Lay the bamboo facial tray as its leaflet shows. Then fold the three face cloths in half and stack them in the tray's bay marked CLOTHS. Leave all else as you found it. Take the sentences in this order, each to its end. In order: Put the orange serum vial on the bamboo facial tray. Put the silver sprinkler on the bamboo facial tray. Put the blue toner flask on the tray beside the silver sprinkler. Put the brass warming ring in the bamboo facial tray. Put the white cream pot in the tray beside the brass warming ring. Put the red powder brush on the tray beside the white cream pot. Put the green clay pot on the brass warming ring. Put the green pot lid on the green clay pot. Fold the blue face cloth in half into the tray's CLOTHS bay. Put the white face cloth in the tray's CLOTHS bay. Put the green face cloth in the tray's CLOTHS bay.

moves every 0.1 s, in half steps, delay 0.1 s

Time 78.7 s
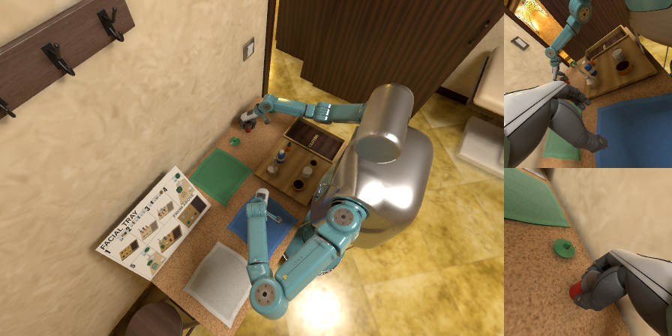C562 R499796473500600500400500507028t515523625i521567626m504567625e591739451 L516764347500600500485500401070t515496625i521411626m504410625e516697255

Ri499491498m500495499
hold
hold
hold
R500490500
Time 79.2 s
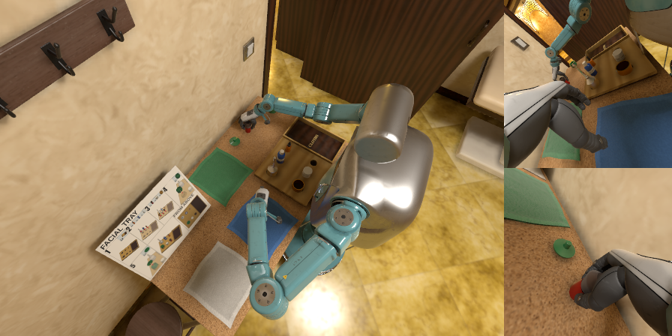C562 R499796473500600500400500507027t515524624i521566625m503566625e591739451 L516764347500600500485500401070t515496625i521411626m504410625e516697255

R500480500
R500468500
R500460498
R502450500
R510446500500498500500
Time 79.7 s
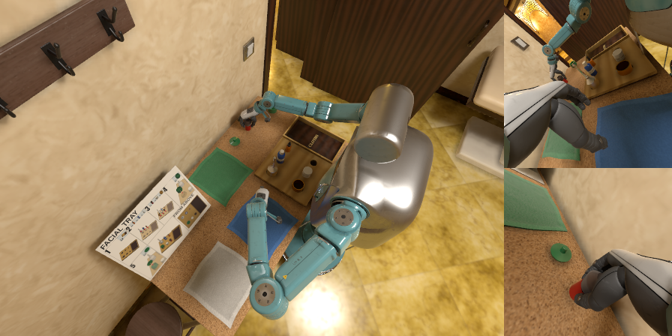C562 R499789473500600500400500507027t515524624i521566625m503566625e592738453 L516764347500600500485500401070t515496625i521411626m504410625e516697255

R533458499500492500500
R560476496500484500500
R578488496500480500500
R585494495498478500500
R587496495498478500500
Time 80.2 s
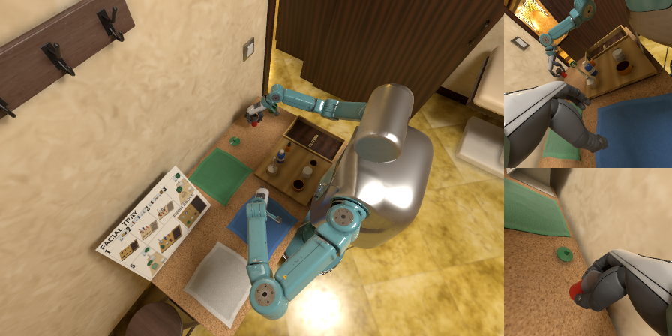C562 R513780472500600501400500496027t515524624i521566625m503566625e608741460 L516764347500600500485500401070t515496625i521411626m504410625e516697255

R587498493498478500500
R587498495500478500500
R587498493500478500500
R584498489498476500500
R579500482498472498500
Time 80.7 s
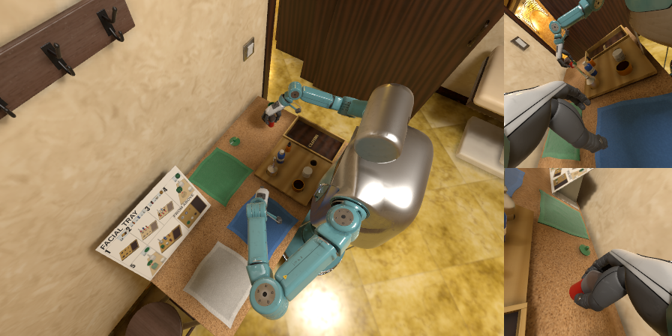C562 R536780470499600501403499475027t515524624i521566625m503566625e630741465 L516764347500600500485500401070t515496625i521411626m504410625e516697255

R575500474500468498500
R572500470500466500500
R570500467498466500500e555486501
R570500465498466500500
R570500465500466500500
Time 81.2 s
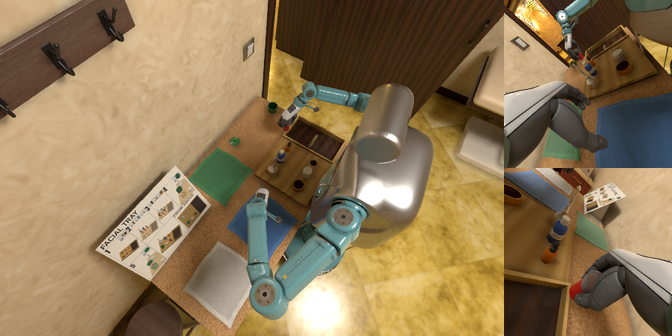C562 R554779464499600500413500450027t515524624i521566625m503566625e644737466 L516764347500600500485500401070t515496625i521411626m504410625e516697255

R568502465500466498500
R563502460498468498500
R557500450498474500500
R548500436500482500500
R538502426500488498500
